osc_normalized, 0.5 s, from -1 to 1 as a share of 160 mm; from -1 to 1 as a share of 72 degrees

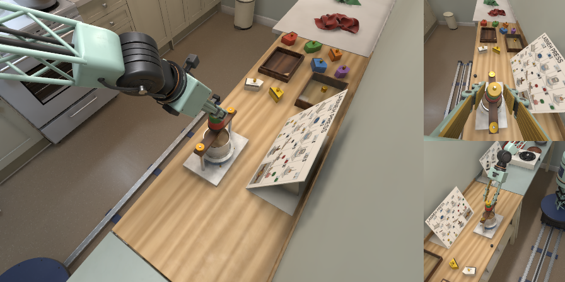R 967 627 1097, 37 44 -82, 76 -65 0, 55. Base. Camera 1001 149 1626, -5 56 -83, 100 5 -3

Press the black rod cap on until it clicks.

[0.032, 0.136, 0.194, 0.002, -0.001, -0.001, 0.38, 0.000, 0.000, 0.000]
